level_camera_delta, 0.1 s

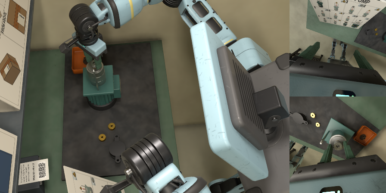R -214 1096 854, 0 100 0, -74 0 67, 35. L -20 877 302, 0 100 0, -22 0 98, 110. Base. Camera 1337, -3 84 54, 100 4 0

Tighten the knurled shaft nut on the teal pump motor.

R500502500500453500500 L500500500 B500500500
